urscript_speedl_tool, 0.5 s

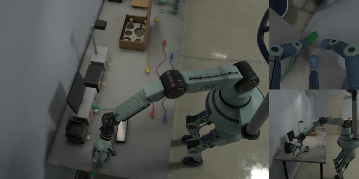R -184 1286 354, -31 67 -67, -93 -37 6, 29, tips 0 -23 147, 19 12 147, -20 11 147. Base. Camera 1338, 1 85 53, 100 -1 0

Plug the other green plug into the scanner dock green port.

speedl(in_tool([0.001, 0.002, 0.088, -0.04, -0.03, 0.04]), a=5)
rq_move(202)
set_thumb([0.000, 0.002, 0.000])
set_index([0.000, 0.000, 0.000])
set_middle([0.000, 0.000, 0.000])
set_base([0.000, 0.000, 0.000])
